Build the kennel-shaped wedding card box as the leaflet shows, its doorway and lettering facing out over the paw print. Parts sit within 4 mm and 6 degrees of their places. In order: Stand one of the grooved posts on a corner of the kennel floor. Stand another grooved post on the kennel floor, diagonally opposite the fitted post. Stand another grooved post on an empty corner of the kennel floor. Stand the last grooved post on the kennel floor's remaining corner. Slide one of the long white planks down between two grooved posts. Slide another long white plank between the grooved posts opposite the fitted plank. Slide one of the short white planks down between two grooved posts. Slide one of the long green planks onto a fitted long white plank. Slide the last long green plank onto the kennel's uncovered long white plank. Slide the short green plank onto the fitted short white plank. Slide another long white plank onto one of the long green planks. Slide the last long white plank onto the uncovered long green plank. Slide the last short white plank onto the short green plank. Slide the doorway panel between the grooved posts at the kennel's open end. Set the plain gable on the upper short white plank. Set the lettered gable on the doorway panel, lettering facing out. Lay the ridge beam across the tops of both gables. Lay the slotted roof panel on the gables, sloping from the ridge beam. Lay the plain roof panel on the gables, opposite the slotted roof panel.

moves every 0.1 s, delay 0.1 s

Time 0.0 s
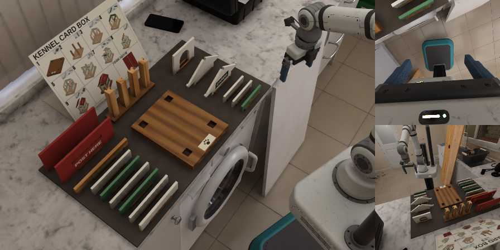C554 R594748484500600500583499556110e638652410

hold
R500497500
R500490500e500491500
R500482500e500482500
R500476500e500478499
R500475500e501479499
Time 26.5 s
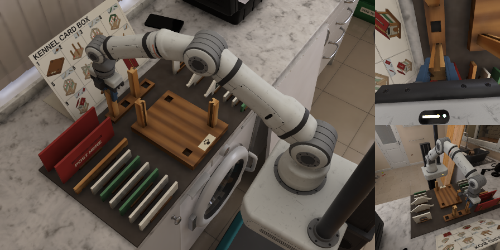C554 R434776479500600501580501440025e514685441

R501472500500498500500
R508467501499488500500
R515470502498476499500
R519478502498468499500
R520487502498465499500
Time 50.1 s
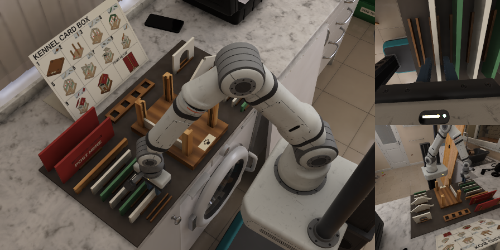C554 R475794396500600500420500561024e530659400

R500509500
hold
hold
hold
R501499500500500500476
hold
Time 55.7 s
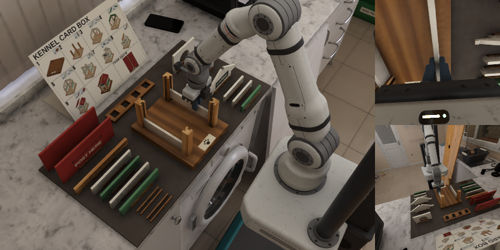C554 R510787475500600500560500580008e553651438

hold
hold
hold
R500500500500500500516
hold
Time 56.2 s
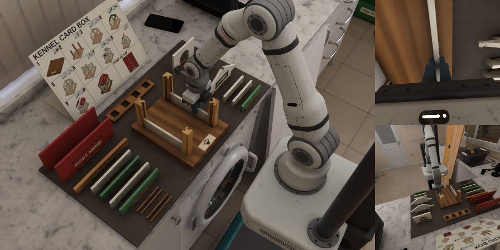C554 R510790475500600500560500580008e550654440

hold
hold
R500498500
R500487500
R502475501500498500500
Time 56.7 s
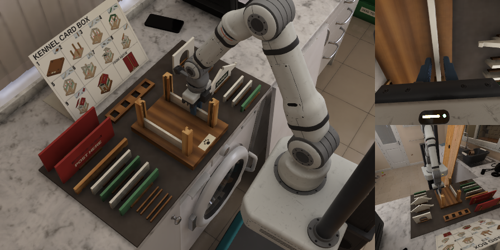C554 R510789475500600500560500580024e550654440

R511474507500489500500
R522480513500479500500
R530490518500471500500
R533497521500467500500
R534501522500466500500
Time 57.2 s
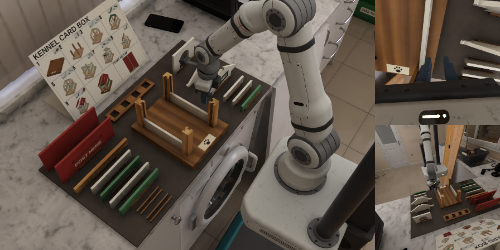C554 R520779481499600500529500596024e560648437

R535503521500465499500
R535505521501465499500
R535506521501465500500
R535507521500465500500
R535509521500466499500
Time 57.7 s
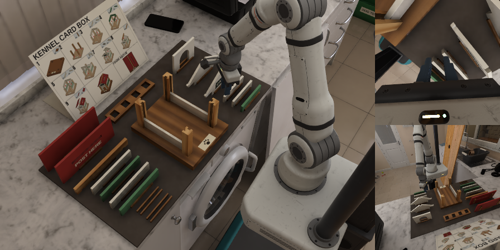C554 R539781493499600500465500594024e568648443

R533513521501466499500
R531517520501468500500
R523519514500477500500
R514518508500486500500
R506511503501493499500
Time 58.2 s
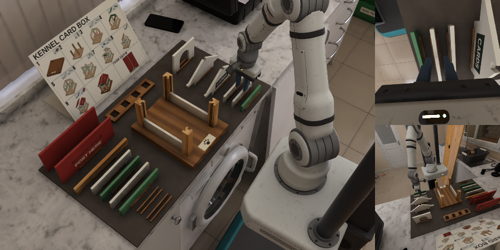C554 R555790503500600499422500563024e573652454

R502504501
hold
hold
R500507500
R500515500
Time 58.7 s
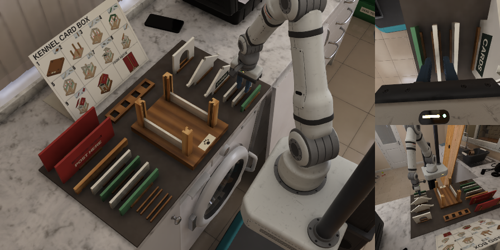C554 R556792503500600500420500560024e572654456

R500517500
R500514500
R500507500
R500502500
hold
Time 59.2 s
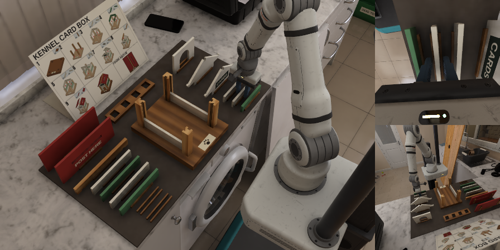C554 R556799503501600500420500560024e571658461

hold
R500500500500500500476
hold
hold
hold
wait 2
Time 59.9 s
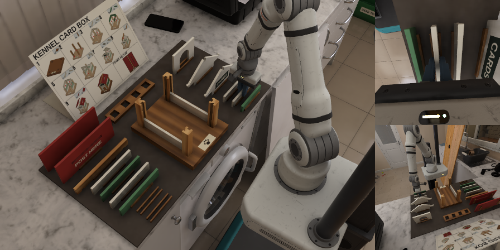C554 R556799503501600500420500560008e570658462

R499492500
R498479500
R494466498500500501500
R488457496501500502500
R480454494502500503500
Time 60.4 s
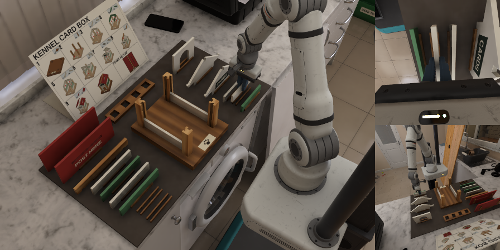C554 R554788503500600500420499560008e572653455

R472456491502500503500
R465460489503500504500
R460465489503500505500
R457470487503500506500
R454474487504500506500
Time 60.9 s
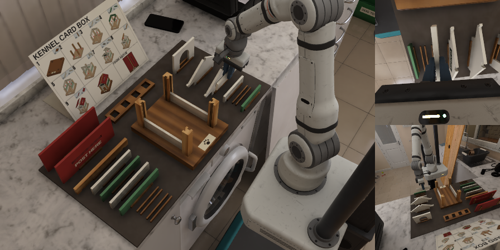C554 R536766497493600506421490560008e574644436

R452478486504500506500
R451482485504500506500
R450484485504500507500
R449487485504500507500
R448490485504500507500
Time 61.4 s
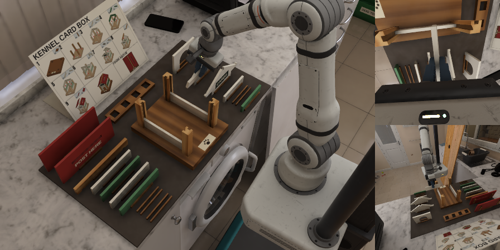C554 R509755489482597514423477559008e572642427

R447493485505500507500
R447494485505500507500
R449496485504500507500
R455500487504500506500
R466504490503500504500
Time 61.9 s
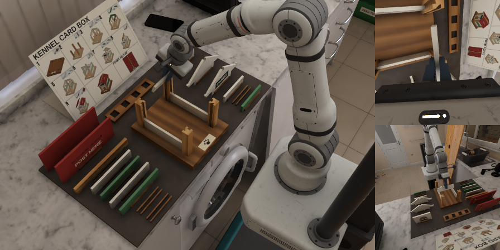C554 R481752481471593522426463557008e563643424

R479504494502500503500
R491502498
hold
hold
hold
R501509500
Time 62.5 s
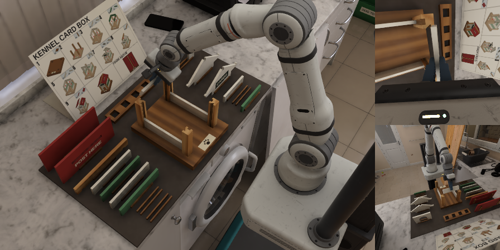C554 R474753478467591525428459556008e558645425

R501517500
R500514500
R501506500
R503502498499499499500
R503502498498499497500
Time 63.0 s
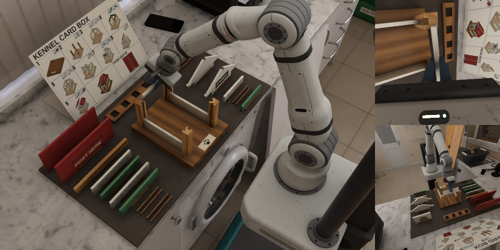C554 R474759478467591525428459556008e556646426

R500502500494500492500
R498502502491501487500
R497503502489500485500
R497504502489500486500
R498506501489500487500
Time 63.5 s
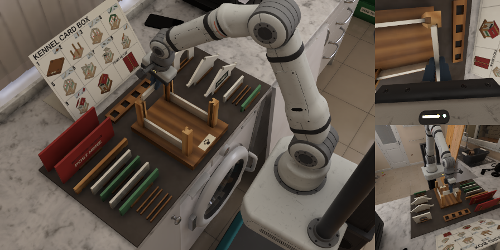C554 R474760478484598513422479559008e550650430

R498511501491500488500
R499526501495500493500
R499540500
R500547500
R500548500
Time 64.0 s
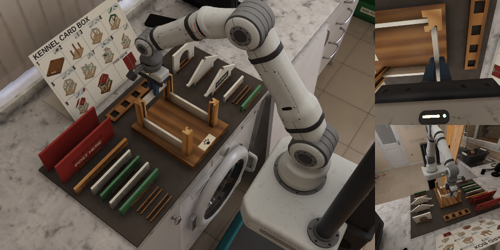C554 R473772479500600500420500561008e538659438

R500543500
R500533500
R501518500
hold
hold
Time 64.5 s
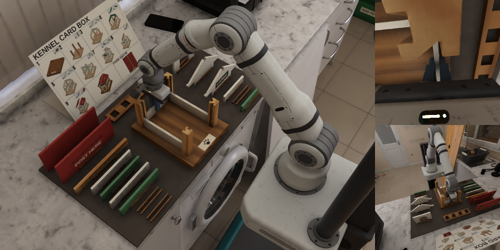C554 R473791479500600500420500561008e530668443

R500500500500500500516
hold
hold
hold
R500497500
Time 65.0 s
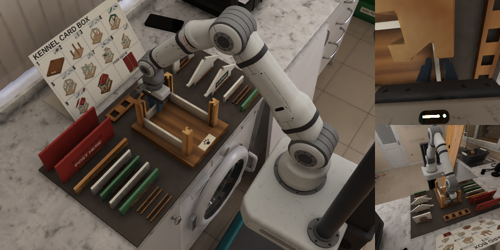C554 R473792479500600500420500561024e530668443

R500486500
R500471499
R500458495
R500451490
R499451481
